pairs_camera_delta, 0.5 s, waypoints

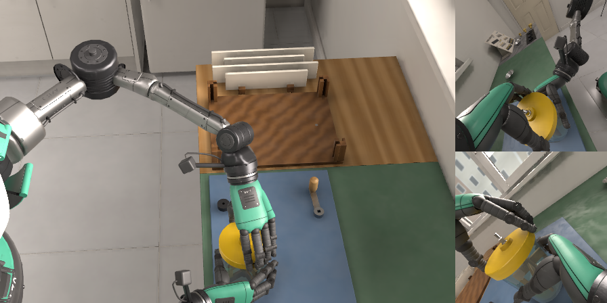R 39 229 1237, 26 -52 81, 96 20 -17, 96, tips 15 -14 122, 21 107 124, 4 100 126, -12 100 122, -28 101 104. L 32 183 1182, -1 70 71, -31 -68 66, 96, tips 18 14 122, 22 -104 125, 4 -104 126, -12 -100 122, -28 -100 105. Base. Camera 1146, -1 -67 -74

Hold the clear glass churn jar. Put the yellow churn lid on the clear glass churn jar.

R: position x=+0 y=+1 z=+0 rotation rx=+0.0 ry=-0.4 rz=-0.3 grip=-9 thumb thumb_x=-1 thumb_y=+18 thumb_z=+4 index index_x=+0 index_y=-12 index_z=+3 middle middle_x=+0 middle_y=-8 middle_z=+1 ring ring_x=+1 ring_y=-6 ring_z=+1 little little_x=+0 little_y=+0 little_z=+0 | L: position x=-1 y=-2 z=+6 rotation rx=-0.2 ry=+41.2 rz=+45.8 grip=-8 thumb thumb_x=-7 thumb_y=-16 thumb_z=+3 index index_x=-1 index_y=+10 index_z=+3 middle middle_x=+0 middle_y=+8 middle_z=+0 ring ring_x=+1 ring_y=+3 ring_z=+0 little little_x=+0 little_y=+0 little_z=+0 | base forward=+0 left=+0 turn_left=+0.0
